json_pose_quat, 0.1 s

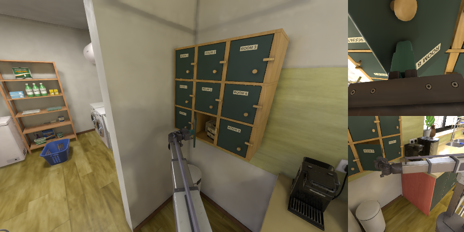R 630 -559 1220, -11 -99 -1, 99 -11 0, 0. Base. Camera 28 112 1674, 74 -59 -33, -63 -78 0
{"arm": {"position": [0.630, -0.559, 1.220], "rotation": [0.469, 0.529, 0.473, -0.525], "gripper": 0.000}, "base": [0.000, 0.000, 0.000]}

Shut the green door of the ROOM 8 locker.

{"arm": {"position": [0.600, -0.588, 1.220], "rotation": [0.485, 0.514, 0.489, -0.511]}}
